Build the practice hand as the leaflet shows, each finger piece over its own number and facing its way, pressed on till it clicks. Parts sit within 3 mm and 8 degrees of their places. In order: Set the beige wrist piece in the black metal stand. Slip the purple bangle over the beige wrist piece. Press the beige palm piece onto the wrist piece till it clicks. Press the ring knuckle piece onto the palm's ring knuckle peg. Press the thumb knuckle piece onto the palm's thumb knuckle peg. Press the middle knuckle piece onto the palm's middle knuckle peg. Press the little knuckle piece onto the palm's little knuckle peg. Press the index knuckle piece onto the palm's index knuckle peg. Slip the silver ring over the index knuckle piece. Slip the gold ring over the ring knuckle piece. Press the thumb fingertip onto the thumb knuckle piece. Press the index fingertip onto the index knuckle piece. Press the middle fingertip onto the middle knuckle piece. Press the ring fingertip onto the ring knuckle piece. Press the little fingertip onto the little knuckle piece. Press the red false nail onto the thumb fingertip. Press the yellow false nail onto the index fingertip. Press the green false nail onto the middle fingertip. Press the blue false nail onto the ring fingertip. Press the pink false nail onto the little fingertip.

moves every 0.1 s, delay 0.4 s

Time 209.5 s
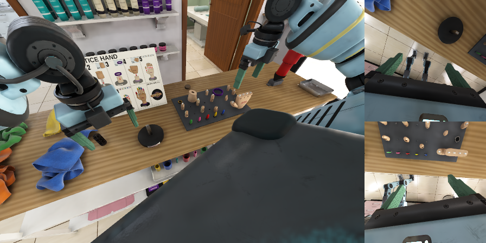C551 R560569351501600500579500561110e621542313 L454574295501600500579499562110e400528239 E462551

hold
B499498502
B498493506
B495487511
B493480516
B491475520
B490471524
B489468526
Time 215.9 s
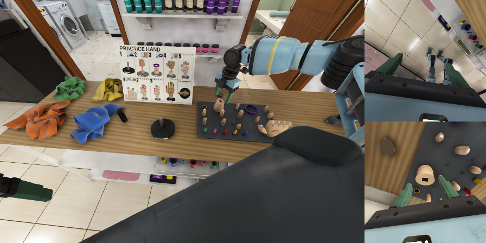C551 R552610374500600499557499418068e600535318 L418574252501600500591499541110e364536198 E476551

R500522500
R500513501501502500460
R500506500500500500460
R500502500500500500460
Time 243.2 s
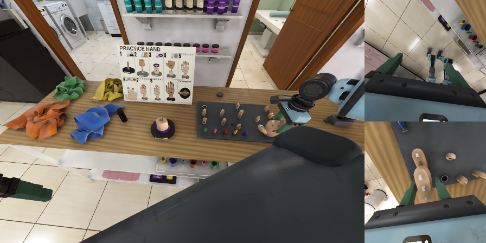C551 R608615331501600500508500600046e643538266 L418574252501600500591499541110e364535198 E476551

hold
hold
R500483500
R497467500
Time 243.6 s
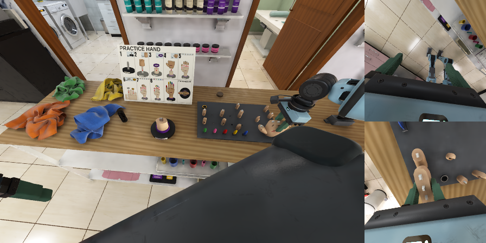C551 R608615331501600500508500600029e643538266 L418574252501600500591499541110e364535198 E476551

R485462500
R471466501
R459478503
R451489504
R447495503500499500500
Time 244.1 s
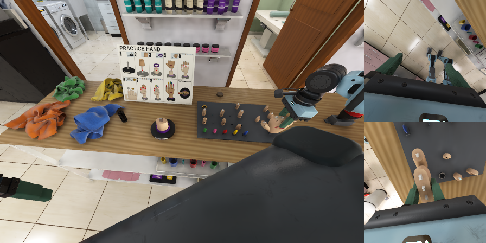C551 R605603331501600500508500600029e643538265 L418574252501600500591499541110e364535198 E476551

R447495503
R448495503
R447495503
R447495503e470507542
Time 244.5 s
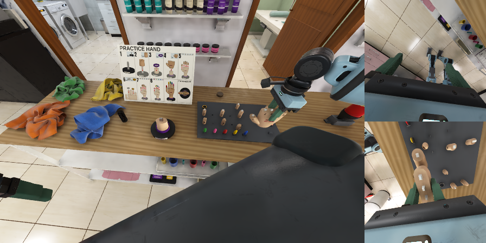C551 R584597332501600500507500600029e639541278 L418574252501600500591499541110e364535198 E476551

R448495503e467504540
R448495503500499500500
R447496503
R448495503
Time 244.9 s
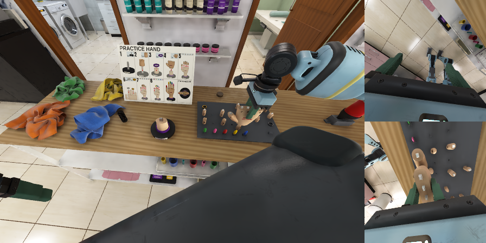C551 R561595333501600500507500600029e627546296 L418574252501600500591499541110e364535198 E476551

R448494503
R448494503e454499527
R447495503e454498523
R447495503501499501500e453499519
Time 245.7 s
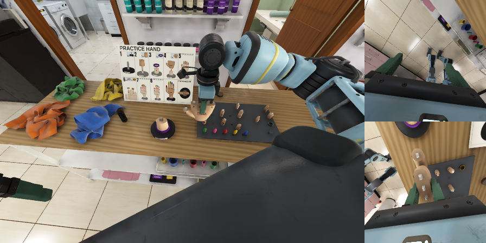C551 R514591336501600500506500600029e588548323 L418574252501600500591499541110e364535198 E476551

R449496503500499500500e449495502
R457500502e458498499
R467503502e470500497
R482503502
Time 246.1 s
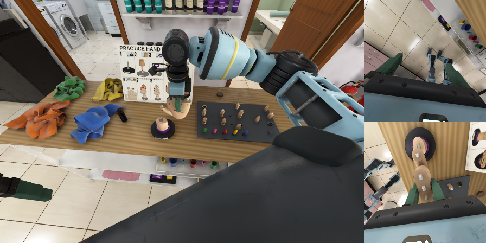C551 R490589337501600500506500600029e565546327 L418574252501600500591499541110e364536198 E476551

hold
hold
hold
hold
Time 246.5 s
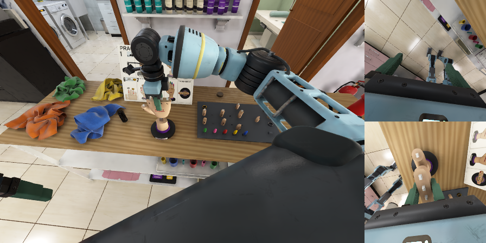C551 R476590338501600500505500600029e550546327 L418574252501600500591499541110e365536198 E476551

hold
R500509500500500501500
R499517500
R499518500
R500514500
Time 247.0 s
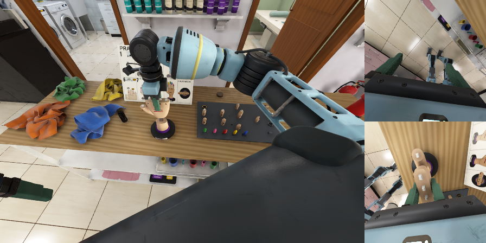C551 R476590338501600500505500600029e550546327 L418574252501600500591499541110e364536198 E476551

R500510500
R500508500
R500508500
R500507500
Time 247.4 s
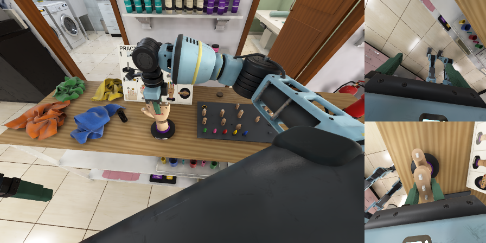C551 R475596338500600500505500600029e551550327 L418574252501600500591499541110e364536198 E476551

R500511500
R500513500
R500514500
hold
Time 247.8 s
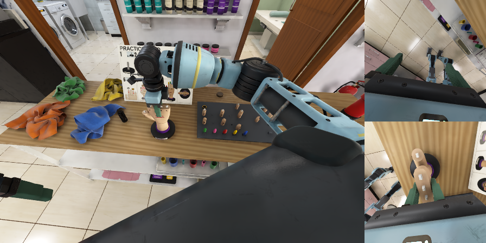C551 R475599339500600500505499600029e551551327 L418574252501600500591499541110e364536198 E476551

R500509500
R500505500
R500501500
R500498499
R500497499
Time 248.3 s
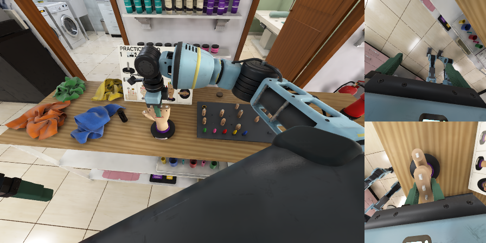C551 R475600339500600501505499600029e551552327 L418574252501600500591499541110e364536199 E476551

hold
hold
R500498500499500500510
R500498500499500500508
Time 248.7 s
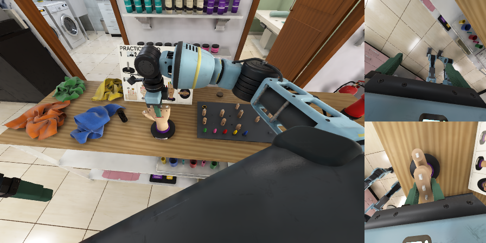C551 R475599338500600501505499600029e551551326 L418574252501600500591499541110e364536198 E476551

hold
hold
R500491500
R500475499e499484501
R508466501501500500500
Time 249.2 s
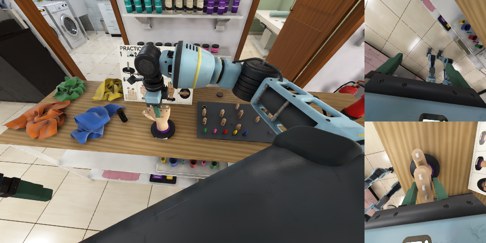C551 R475599338500600500505500600037e551551327 L418574252501600500591499541110e364536198 E476551

R522468506
R534482510
R544502513
R548515514500501500496
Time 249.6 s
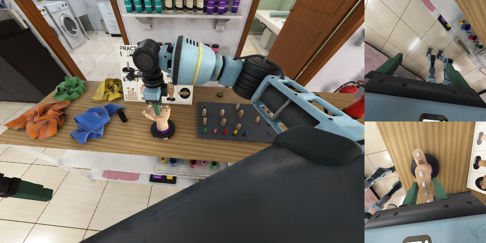C551 R476591338500600500505500600037e552546327 L418574252501600500591499541110e364536198 E476551

R549518514e546508496
R549518514e545506493
R549518513499500499500e544507490
R549518513499501499495e541506488
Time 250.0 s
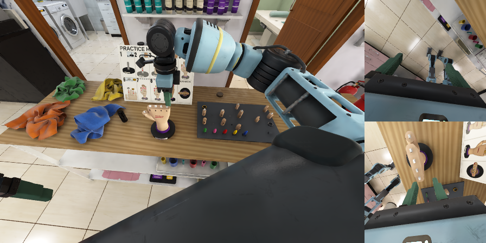C551 R492587343500600501505499600035e569547327 L418574252501600500591499541110e364536198 E476551

R549518514
R549517514
R549518514
R549518514500501500500
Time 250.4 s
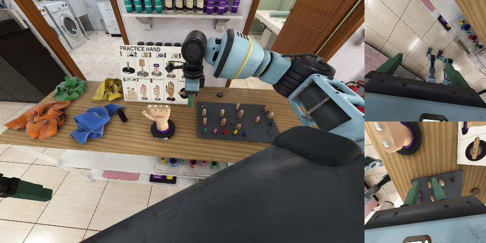C551 R514595349500600501506499600028e588549323 L418574252501600500591499541110e364536198 E476551

R549517514
R543518512
R533520509
R520517506
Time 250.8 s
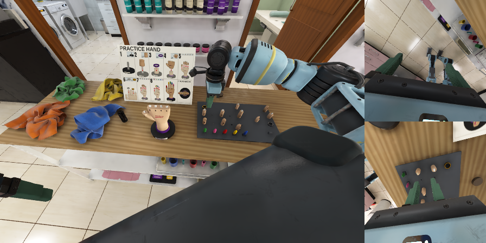C551 R536603355501600500506500600028e604552316 L418574252501600500591499541110e364536198 E476551

R508508503
hold
hold
hold
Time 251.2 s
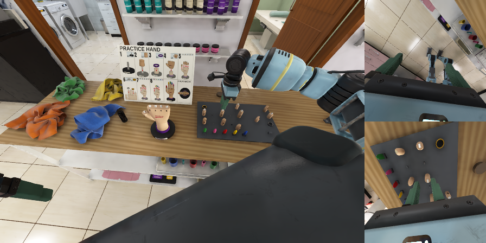C551 R553611360501600500507500600028e612553310 L418574252501600500591499541110e364536198 E476551

hold
R499508499e499499501
R499517499499500500500
R500521500
R500521501
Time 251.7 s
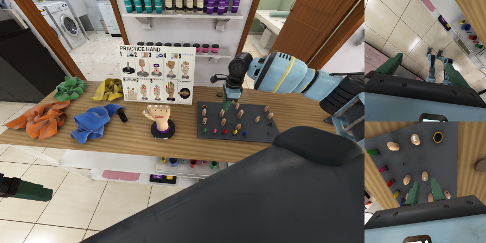C551 R554612360501600500507500600028e612553310 L418574252501600500591499541110e364536198 E476551

R500516500
R500509500
R500504500
hold
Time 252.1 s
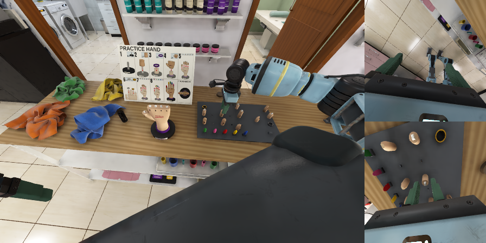C551 R554620360501600499507501600028e611555311 L418574252501600500591499541110e364536198 E476551

hold
R500500500500500500471
hold
hold
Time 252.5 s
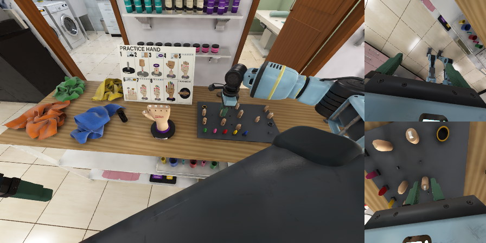C551 R554623360501600499507501600028e611556311 L418574252501600500591499541110e364536198 E476551

hold
hold
hold
R499484500
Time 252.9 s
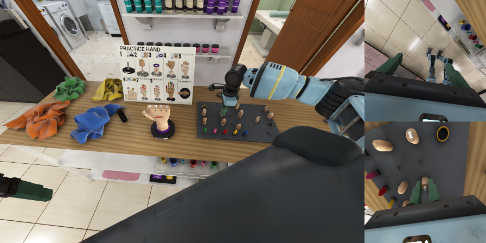C551 R554623360501600499507501600016e611556311 L418574252501600500591499541110e364536198 E476551

R497467499
R487460495
R475462492
R463469490e481491514
R456476488e476492516
R454479486500499500500
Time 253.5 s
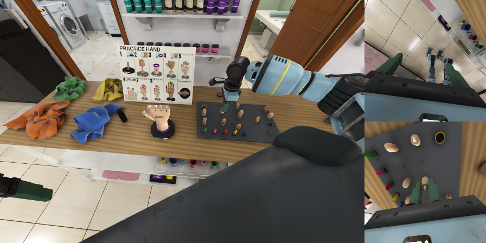C551 R551611359501600500507500600016e611553311 L418574252501600500591499541110e364536198 E476551

R454479486
R454479486
R453479486
R453480487500499500500
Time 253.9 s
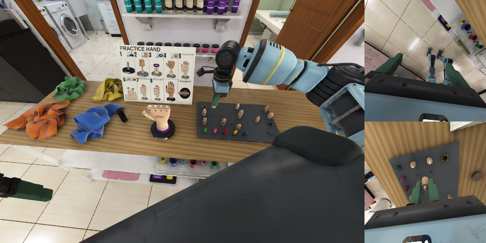C551 R533599354501600500507500600016e600550318 L418574252501600500591499541110e364536198 E476551

R454480487e461488511
R454480486
R454479486
R454479486e457482504
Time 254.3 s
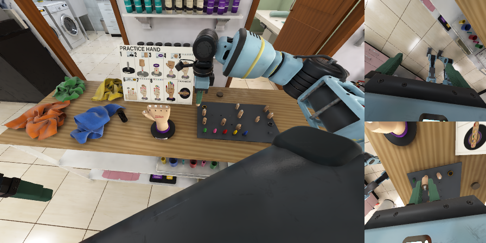C551 R512590348501600500506500600016e584548325 L418574252501600500591499541110e364536198 E476551

R455481487e458477501
R461487489501499501500e464485499
R470493491e473492498
R485498496
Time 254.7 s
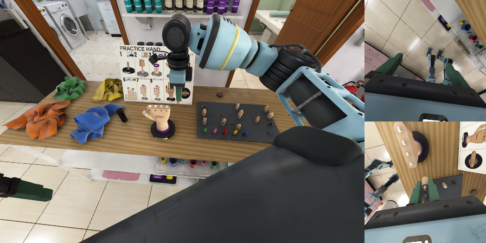C551 R492581342501600500506500600016e565541327 L418574252501600500591499541110e364535198 E476551

R496499499
hold
hold
R499509501
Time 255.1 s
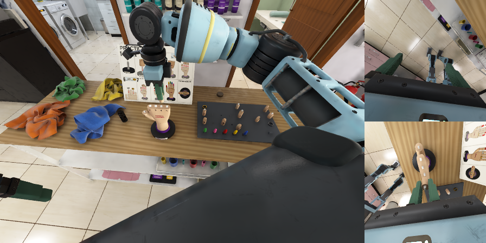C551 R479577338500600501505499600016e553536327 L418574252501600500591499541110e365535198 E476551

R499517501499500499500
R500516500
R500511500500500500500
R501509500
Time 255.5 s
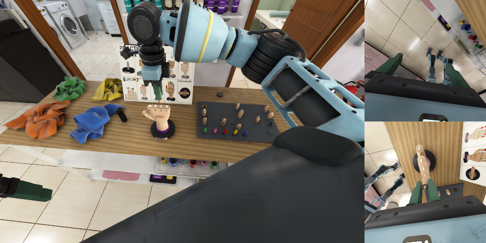C551 R478578338500600501505499600016e553537327 L418574252501600500591499541110e364535198 E476551

R501508500
R500509500
R500511500
R500511500
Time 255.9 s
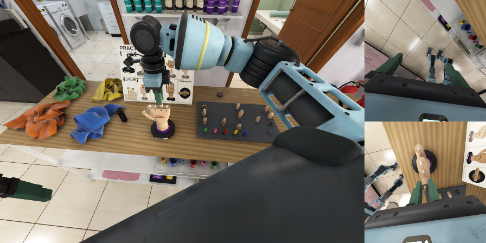C551 R478584338501600500505500600016e553540327 L418574252501600500591499541110e364535198 E476551

hold
R500508500
R500505500
R500501500
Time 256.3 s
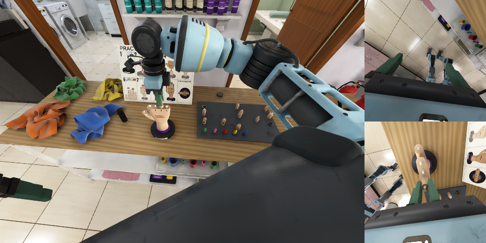C551 R478584339500600500505500600016e553541327 L418574252501600500591499541110e364535198 E476551

R500499500
R500498500
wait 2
R500498500500500500510
R500498500500500500509
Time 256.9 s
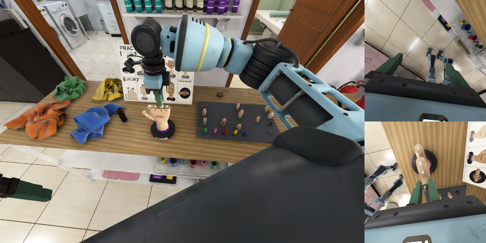C551 R478584338501600500505500600016e553541327 L418574252501600500591499541110e364535198 E476551

hold
hold
R501492500
R501475500
R510469501500499500500
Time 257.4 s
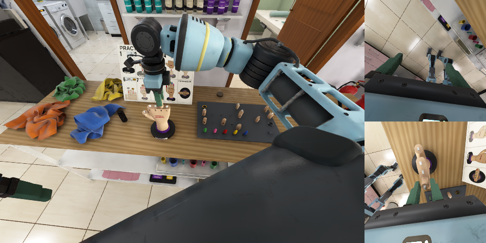C551 R478584338500600500505500600025e553540327 L418574252501600500591499541110e364535198 E476551

R527476503500497500500e525480500
R542490506500496500500e540485500
R549504507500495500500e549497498
R551514507499494500500
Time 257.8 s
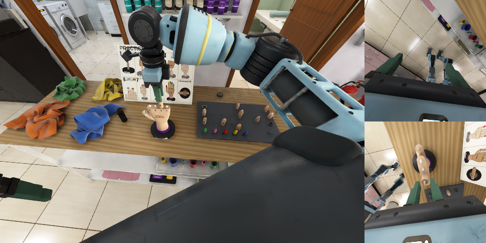C551 R480575338500600500504500600025e554536327 L418574252501600500591499541110e365535198 E476551

R550516507499494500500
R551517507500495499500
R551516507500495499500
R551516506500495500503
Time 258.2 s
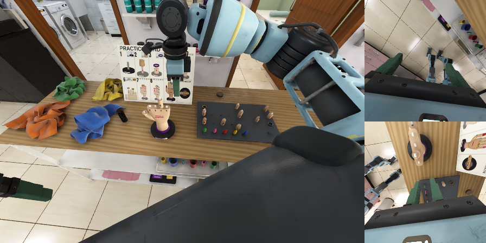C551 R500576342500600500497500600025e574535326 L418574252501600500591499541110e364536198 E476551

R551516506500495500500e544506481
R551516507499494500500e541504479
R550515507499494500500
R550515507500495499500
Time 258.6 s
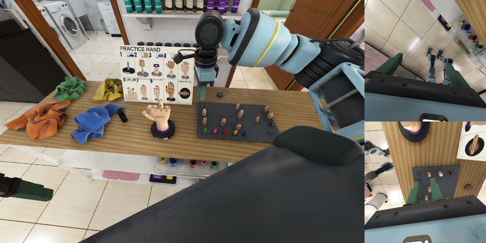C551 R520582344500600500489500599025e590539323 L418574252501600500591499541110e364536198 E476551

R550516507500495499500
R551516507500495500503
R551516507500495500500
R551516507500495500500
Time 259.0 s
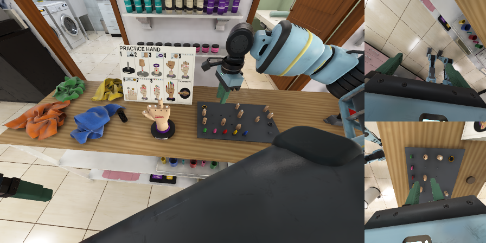C551 R546590347501600500480501598028e613542311 L418574252501600500591499541110e364536198 E476551

R550515507500495500500
R550515507500494500500
R550516507501494500500
R551516507501495500500
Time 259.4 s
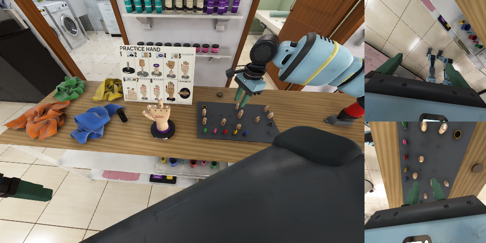C551 R566596350501600499473501596031e623544302 L418574252501600500591499541110e364536198 E476551

R551516507500495499500
R550516507500495499500
R550516507500495500500
R545517506500495500500
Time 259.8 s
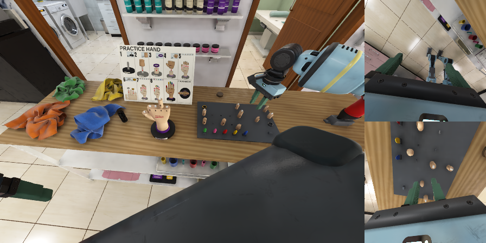C551 R588603353500600500465501594031e631544291 L418574252501600500591499541110e364536198 E476551

R535519504501496500500
R522515503
R509507501
hold
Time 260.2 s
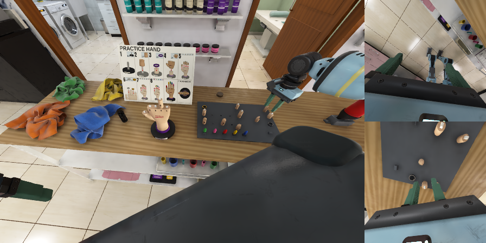C551 R613611356501600499456501590031e635544284 L418574252501600500591499541110e364536198 E476551

hold
hold
R500508500
R500517501
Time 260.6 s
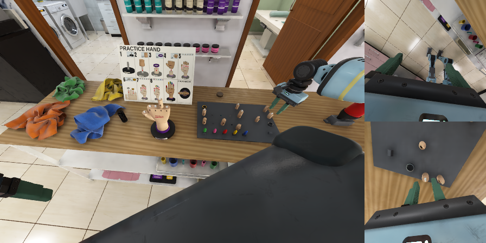C551 R619615357501600500455500589031e636544284 L418574252501600500591499541110e364536198 E476551

R499521501499501500500
R499521500
R500516500
R501509500
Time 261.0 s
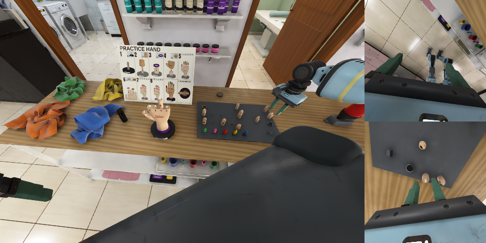C551 R619619357501600500455501589031e635545284 L418574252501600500591499541110e364536198 E476551

hold
R499501500
R499500500501500500469
hold
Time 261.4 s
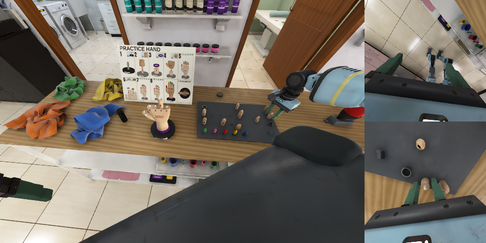C551 R619626357501600499456501590031e634546286 L418574252501600500591499541110e364536198 E476551

hold
hold
hold
hold
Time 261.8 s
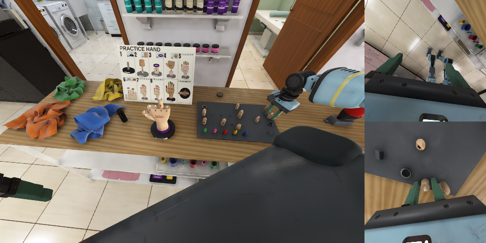C551 R619626357501600500456501590020e635546286 L418574252501600500591499541110e364536198 E476551

R500483500
R497467500
R484462498500501500500
R469465496499503500500
R458474495499504499500
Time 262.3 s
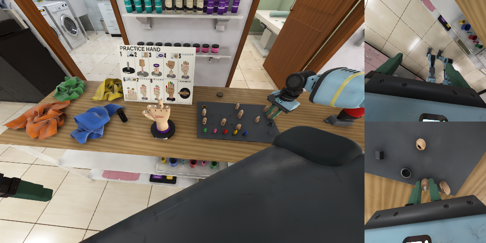C551 R619625357501600499456501590019e635546286 L418574252501600500591499541110e364536198 E476551

R451482495500504500500
R449485494500505500500
R449485494499505500500
R449486494499504501500
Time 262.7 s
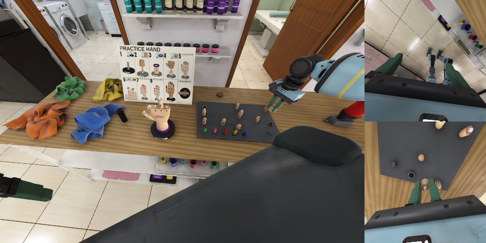C551 R606608356501600500459501591019e635544285 L418574252501600500591499541110e364536198 E476551

R449486495500504501500
R449486494500505500500e481499525
R449486494499505500500e478498526
R449485495500505500500
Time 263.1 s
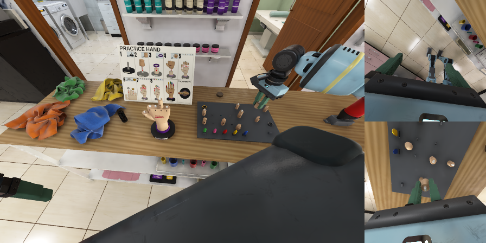C551 R584602353501600500466501594019e630546292 L418574252501600500591499541110e364536198 E476551

R449486494500504500500
R449486494500504500500
R449486494500505500500
R449485495500505501500
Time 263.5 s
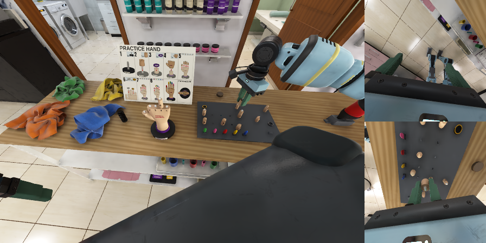C551 R564596351501600500473501596019e624546301 L418574252501600500591499541110e364536198 E476551

R449485495500504501500e462494523
R449486494500504500500e458492522
R449486494500505500500e456493520
R449486495500505501500e455494517
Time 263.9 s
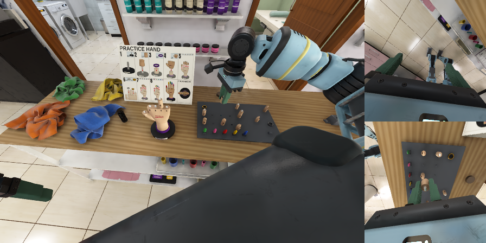C551 R538589348501600500480500598019e606546315 L418574252501600500591499541110e364536198 E476551

R450485495500504501500e454492514
R450485494500504500500
R449486494500505500500e453485507
R448485495500505501500e454478503
